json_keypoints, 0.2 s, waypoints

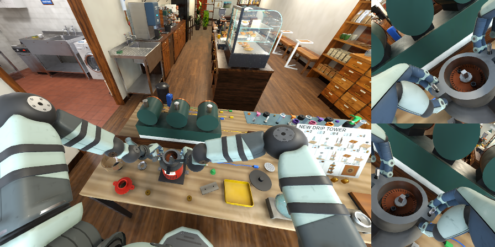R 463 95 965, -1 35 -94, 100 4 0, 15, tips 13 24 104, 20 53 105, 5 51 104, -9 34 53. L 458 209 965, 1 -34 -94, -100 -4 1, 15, tips 13 -25 104, 20 -54 105, 5 -51 104, -8 -34 54. Base. Head 10 45. Camera 135 16 1564, 69 12 -71, 17 -98 0
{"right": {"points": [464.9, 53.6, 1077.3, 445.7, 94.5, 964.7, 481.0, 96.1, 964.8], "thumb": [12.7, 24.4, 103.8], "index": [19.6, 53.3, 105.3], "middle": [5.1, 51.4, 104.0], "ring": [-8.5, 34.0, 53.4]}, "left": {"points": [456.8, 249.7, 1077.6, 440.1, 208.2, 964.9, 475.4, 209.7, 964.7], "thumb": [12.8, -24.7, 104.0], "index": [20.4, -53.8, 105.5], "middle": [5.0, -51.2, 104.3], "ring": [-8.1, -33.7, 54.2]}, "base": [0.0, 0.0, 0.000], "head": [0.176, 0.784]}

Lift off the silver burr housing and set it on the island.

{"right": {"points": [465.0, 53.7, 1077.5, 453.3, 94.9, 964.9, 473.7, 95.8, 965.0], "thumb": [14.8, 43.2, 97.4], "index": [18.3, 42.1, 101.4], "middle": [5.1, 44.0, 101.0], "ring": [-8.5, 33.9, 50.3]}, "left": {"points": [456.9, 249.5, 1077.8, 447.9, 208.4, 964.9, 468.1, 209.3, 964.8], "thumb": [14.0, -39.8, 99.5], "index": [18.6, -42.8, 102.5], "middle": [5.0, -45.5, 102.2], "ring": [-8.1, -33.7, 50.7]}, "base": [-0.2, 0.1, 0.000]}
